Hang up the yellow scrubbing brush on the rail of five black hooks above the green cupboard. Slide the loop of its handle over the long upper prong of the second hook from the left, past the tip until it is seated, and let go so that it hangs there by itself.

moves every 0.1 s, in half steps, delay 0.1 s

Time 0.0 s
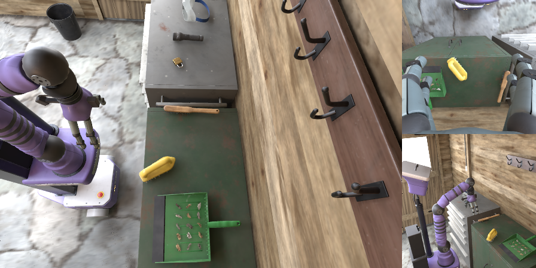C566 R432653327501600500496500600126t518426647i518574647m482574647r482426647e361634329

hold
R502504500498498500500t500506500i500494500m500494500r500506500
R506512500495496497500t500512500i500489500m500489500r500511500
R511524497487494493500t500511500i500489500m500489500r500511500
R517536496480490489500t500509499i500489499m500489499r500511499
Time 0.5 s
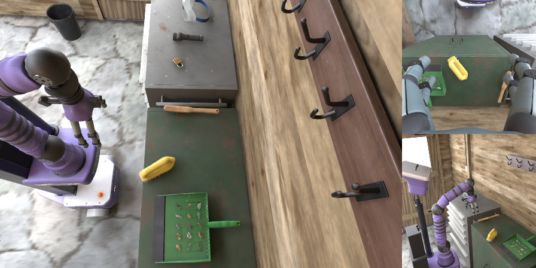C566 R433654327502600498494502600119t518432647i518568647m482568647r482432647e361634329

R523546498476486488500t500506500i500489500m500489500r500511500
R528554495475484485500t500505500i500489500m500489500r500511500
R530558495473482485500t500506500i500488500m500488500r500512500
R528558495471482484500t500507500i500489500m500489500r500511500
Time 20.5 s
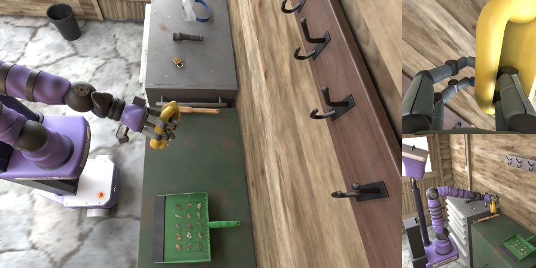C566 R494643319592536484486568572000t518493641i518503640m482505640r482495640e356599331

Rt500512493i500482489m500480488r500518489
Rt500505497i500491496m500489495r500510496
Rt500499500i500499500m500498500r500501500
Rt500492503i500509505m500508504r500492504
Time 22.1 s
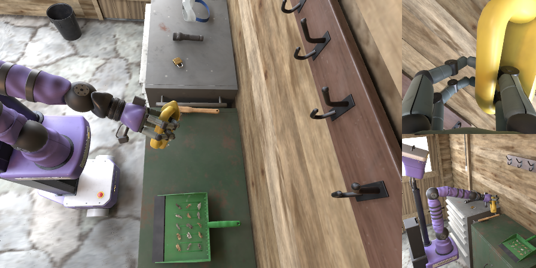C566 R494643319592536484486568572000t518490642i518505641m482507641r482493642e356599331

Rt500514494i500482490m500481490r500518490
Rt500528484i500463473m500463474r500537474
Rt500528482i500462470m500462471r500537471
Rt500519488i500474481m500473481r500527481
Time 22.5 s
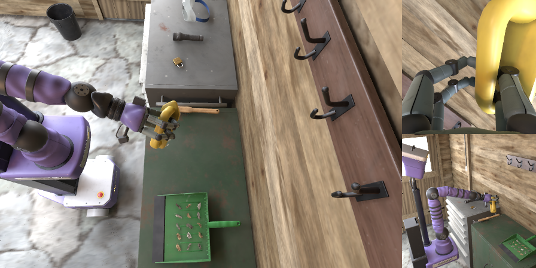C566 R494643319592536484486568572000t518493641i518504640m482505640r482495640e356599331

Rt500512493i500482489m500481489r500519489
Rt500506497i500490495m500489495r500510495
Rt500499500i500499500m500498500r500502500
Rt500492503i500508505m500507504r500492504
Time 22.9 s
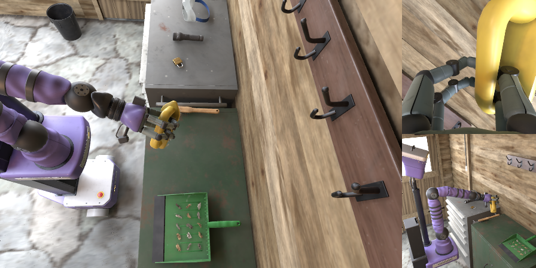C566 R494643319592536484486568572000t518493641i518504640m482505640r482495640e356599331

Rt500491503i500511505m500510504r500490504
Rt500496502i500506503m500505502r500495502
Rt500514493i500482489m500482489r500518489
Rt500528483i500463473m500463474r500537474
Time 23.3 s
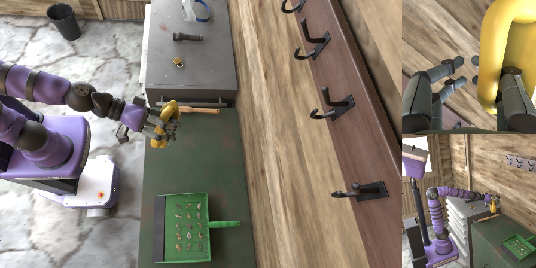C566 R494643319592536484486568572011t518485644i518512645m482513644r482487644e356599331

Rt500528482i500462470m500463471r500537472
Rt500519488i500473480m500471480r500528481
Rt500513493i500480488m500479487r500520488
Rt500506497i500489495m500487494r500511495
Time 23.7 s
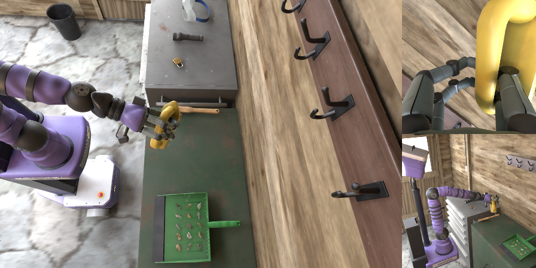C566 R494643319592536484486568572000t518494640i518503640m482505640r482496639e356599331

Rt500499500i500497500m500496499r500503500
Rt500493502i500506503m500505503r500494503
Rt500491503i500511505m500510504r500489504
Rt500493503
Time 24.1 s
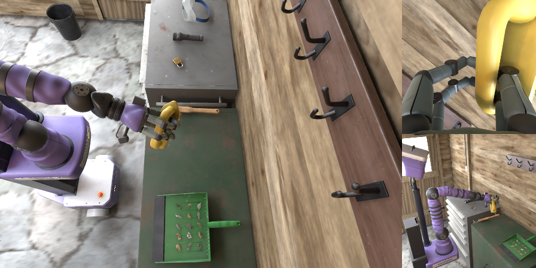C566 R494643319592536484486568572000t518491642i518505641m482507641r482494641e356599331

Rt500510496i500487493m500486493r500513493
Rt500526486i500465476m500465477r500534478
Rt500530482i500460469m500460470r500540471
Rt500520488i500472480m500471479r500528480
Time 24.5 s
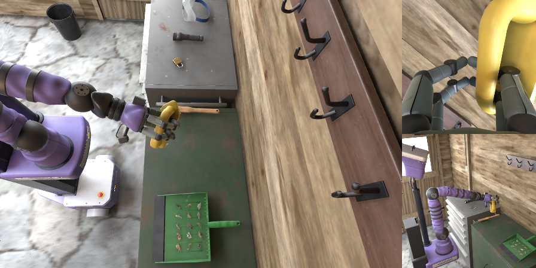C566 R494643319592536484486568572000t518493641i518503640m482505640r482495640e356599331

Rt500513492i500480488m500479487r500520488
Rt500507496i500489494m500487493r500512494
Rt500500499i500497499m500496498r500503499
Rt500493502i500507503m500505503r500494503
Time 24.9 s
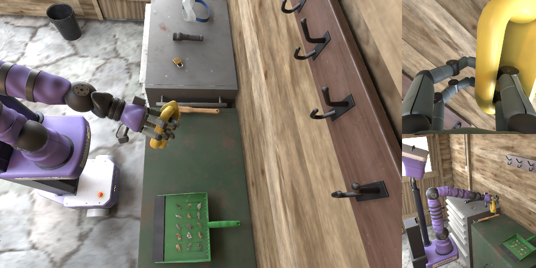C566 R494643319592536484486568572000t518493641i518504640m482506640r482496640e356599331

Rt500490504i500511506m500510505r500489505
Rt500492503i500510505m500509504
Rt500508497i500490495m500489495r500510495
Rt500524488i500468479m500468480r500532480
